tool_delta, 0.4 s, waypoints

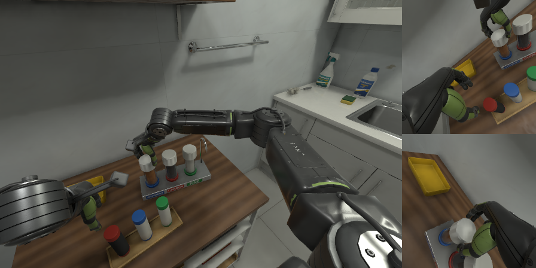R -204 449 450, 1 100 1, -83 0 55, 62, tips 15 8 124, 23 85 125, 6 85 125, -10 39 64, -21 39 59. L -260 405 212, 0 100 0, 54 0 -84, 47, tips 15 -16 124, 24 -77 125, 7 -78 125, -10 -40 66, -21 -39 60. Base. Head -32 36. Camera 618, 0 59 80, 100 0 0

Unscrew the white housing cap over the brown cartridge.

R501501497500500596499t500501500i500500500m500500500r500500500l500500501 L500500500500500500501t500501500i500499500m499500500r500500501l500500500 B500500500
